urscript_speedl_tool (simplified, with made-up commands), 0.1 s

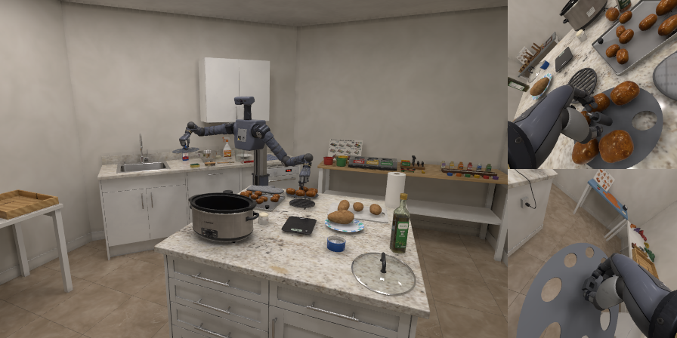R -605 412 2617, 0 100 0, -47 0 -88, 9, tips 15 30 124, 15 62 126, 7 45 63, -10 43 56, -22 42 51. L 370 627 2186, 0 100 0, 40 0 92, 34, tips 15 -22 124, 24 -71 125, 7 -72 125, -10 -41 64, -22 -40 58. Base. Camera 715, 0 22 97, 100 0 0

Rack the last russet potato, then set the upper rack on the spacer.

right: speedl(in_tool([0.000, 0.000, 0.000, 0.00, 0.00, 0.00]), a=5)
right: rq_move(255)
right: set_thumb([0.000, 0.000, 0.000])
right: set_index([0.000, 0.000, 0.000])
right: set_middle([0.000, 0.000, 0.000])
right: set_ring([0.000, 0.000, 0.000])
right: set_little([0.000, 0.000, 0.000])
left: speedl(in_tool([0.012, -0.008, -0.193, 0.00, 0.00, 0.00]), a=5)
left: rq_move(164)
left: set_thumb([0.000, 0.000, 0.000])
left: set_index([0.000, 0.000, 0.000])
left: set_middle([0.000, 0.000, 0.000])
left: set_ring([0.000, -0.001, 0.010])
left: set_little([0.000, 0.000, 0.000])
set_base([0.000, 0.000, 0.00])
